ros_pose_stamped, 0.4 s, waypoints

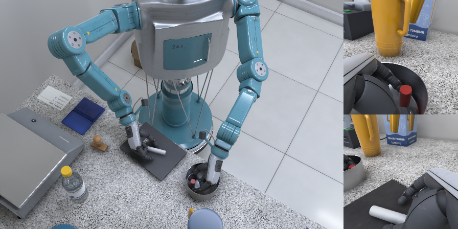R 531 -222 26, 30 64 -71, 90 -43 -1, 25, tips 16 20 125, 15 77 124, 7 43 71. L 688 -110 21, 0 -69 -72, -100 0 0, 15, tips 16 -25 124, 15 -68 125, 7 -43 71. Camera 1156 -309 1259, -52 13 -84, 22 98 1
right_pose: {position: {x: 0.5310, y: -0.2221, z: 0.0260}, orientation: {x: -0.781, y: -0.494, z: -0.322, w: 0.207}}
right_gripper: {position: 0.0253}
right_thumb: {thumb_x: 0.0162, thumb_y: 0.0197, thumb_z: 0.1246}
right_index: {index_x: 0.0148, index_y: 0.0767, index_z: 0.1241}
right_middle: {middle_x: 0.0067, middle_y: 0.0433, middle_z: 0.0711}
left_pose: {position: {x: 0.6882, y: -0.1098, z: 0.0210}, orientation: {x: 0.656, y: -0.656, z: 0.263, w: 0.264}}
left_gripper: {position: 0.0152}
left_thumb: {thumb_x: 0.0158, thumb_y: -0.0254, thumb_z: 0.1242}
left_index: {index_x: 0.0153, index_y: -0.0681, index_z: 0.1254}
left_middle: {middle_x: 0.0067, middle_y: -0.0432, middle_z: 0.0708}

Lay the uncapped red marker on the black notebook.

right_pose: {position: {x: 0.5230, y: -0.2280, z: 0.0601}, orientation: {x: -0.781, y: -0.494, z: -0.321, w: 0.207}}
right_gripper: {position: 0.0342}
right_thumb: {thumb_x: 0.0145, thumb_y: 0.0130, thumb_z: 0.1245}
right_index: {index_x: 0.0149, index_y: 0.0815, index_z: 0.1254}
right_middle: {middle_x: 0.0062, middle_y: 0.0432, middle_z: 0.0737}
left_pose: {position: {x: 0.6888, y: -0.0905, z: 0.0480}, orientation: {x: 0.656, y: -0.656, z: 0.263, w: 0.264}}
left_gripper: {position: 0.0217}
left_thumb: {thumb_x: 0.0154, thumb_y: -0.0198, thumb_z: 0.1243}
left_index: {index_x: 0.0153, index_y: -0.0741, index_z: 0.1254}
left_middle: {middle_x: 0.0066, middle_y: -0.0434, middle_z: 0.0743}
